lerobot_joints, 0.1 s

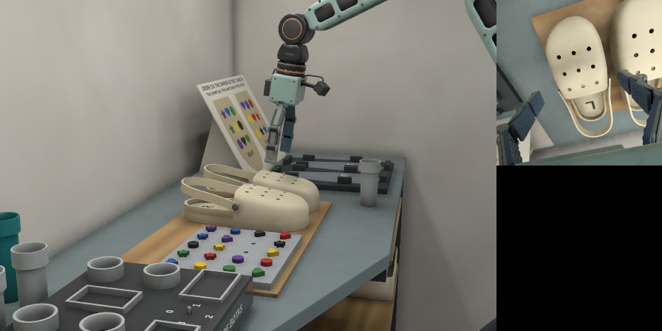R joints 14 24 6 92 -2 57 -6, 569 -82 130, 14 -1 -99, 1 100 0, 123. Torso joints 234. Base. Camera 258 1241 401, 27 -94 -21, -96 -28 0
{"j1.pos": 14.0, "j2.pos": 23.6, "j3.pos": 6.4, "j4.pos": 91.8, "j5.pos": -2.0, "j6.pos": 56.7, "j7.pos": -6.5, "grip.pos": 89, "t1.pos": 234.1, "forward.pos": 0.0, "left.pos": 0.0, "turn_left.pos": 0.0}

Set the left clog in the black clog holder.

{"j1.pos": 14.0, "j2.pos": 23.5, "j3.pos": 6.4, "j4.pos": 92.6, "j5.pos": -2.0, "j6.pos": 55.5, "j7.pos": -6.4, "grip.pos": 89, "t1.pos": 234.1, "forward.pos": 0.0, "left.pos": 0.0, "turn_left.pos": 0.0}
